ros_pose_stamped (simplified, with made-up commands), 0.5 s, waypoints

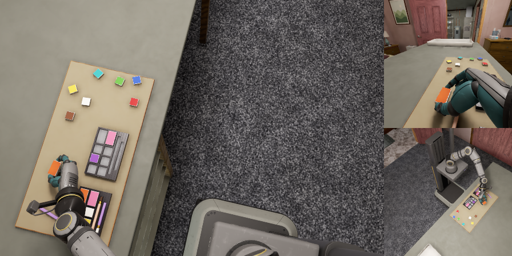R 612 -135 49, 70 -12 -70, -16 -99 0, 22, tips 13 15 104, 13 63 105, 6 37 58. Base. Camera 241 -71 1048, 5 -24 -97, -97 -22 1
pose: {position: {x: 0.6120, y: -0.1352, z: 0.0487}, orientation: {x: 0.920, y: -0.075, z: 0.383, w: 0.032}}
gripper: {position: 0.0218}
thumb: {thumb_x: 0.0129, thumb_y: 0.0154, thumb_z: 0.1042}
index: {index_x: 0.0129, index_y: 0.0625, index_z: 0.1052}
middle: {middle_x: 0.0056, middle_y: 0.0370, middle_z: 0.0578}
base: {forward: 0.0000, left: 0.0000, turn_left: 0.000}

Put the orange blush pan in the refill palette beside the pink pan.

pose: {position: {x: 0.5326, y: -0.2385, z: 0.0444}, orientation: {x: 0.940, y: -0.012, z: 0.341, w: 0.003}}
gripper: {position: 0.0069}
thumb: {thumb_x: 0.0127, thumb_y: 0.0206, thumb_z: 0.1038}
index: {index_x: 0.0133, index_y: 0.0573, index_z: 0.1050}
base: {forward: -0.0001, left: -0.0001, turn_left: 0.000}
